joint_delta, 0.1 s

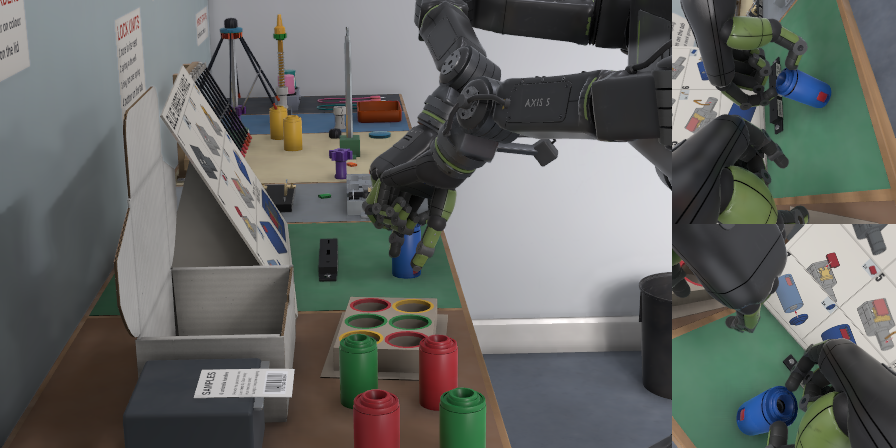R joints 98 13 -104 110 -125 70 -93, 436 68 61, -1 0 -100, 94 35 -1, 19, tips 17 23 106, 17 70 108, 6 44 69, -10 41 61, -21 40 55. L joints 98 67 -107 127 67 -42 -2, 439 194 69, 32 15 -93, -42 91 0, 26, tips 15 -18 124, 16 -75 126, 6 -43 74, -10 -41 66, -21 -39 59. Torso joints 274. Base. Camera 504 1505 486, 2 -96 -28, -100 -1 -2

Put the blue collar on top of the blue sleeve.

R500500500500500500500497t500501500i500497499m500500500r500500500l500500500 L500500500500500500500499t500500500i500499500m500500500l500500500 B500500500
